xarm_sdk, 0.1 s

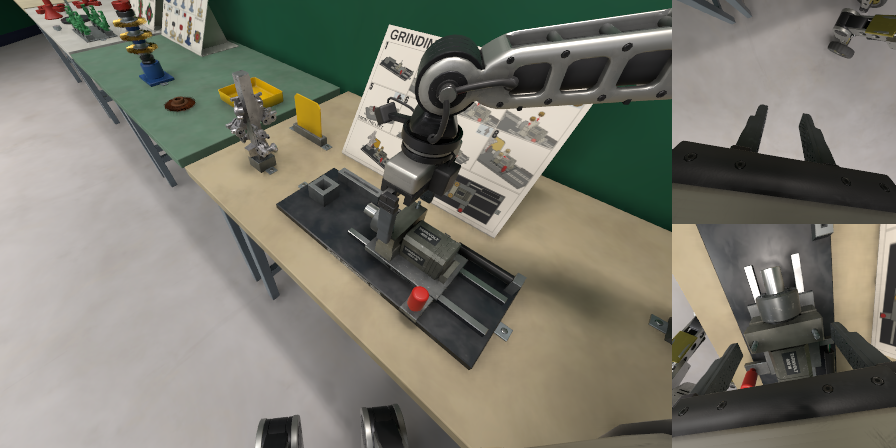R 398 -149 117, 0 0 -100, 65 -76 0, 110. L 360 410 299, 0 0 -100, -98 -18 0, 40. Base. Head -5 50. Camera 117 -7 439, 64 -6 -77, -9 -100 0
right.set_servo_cartesian([398.1, -149.0, 116.5, 179.8, 0.0, 40.2])
right.set_gripper_position(847)
left.set_servo_cartesian([359.5, 409.8, 298.6, 179.9, -0.2, -79.9])
left.set_gripper_position(311)
base.move(0.0, 0.0, 0.0)
head.move(-5.3, 50.0)

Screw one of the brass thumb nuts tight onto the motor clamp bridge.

right.set_servo_cartesian([381.7, -149.1, 144.7, 179.9, 0.0, 40.2])
right.set_gripper_position(850)
left.set_servo_cartesian([359.6, 410.1, 298.8, 179.9, -0.2, -79.9])
head.move(-5.2, 49.9)
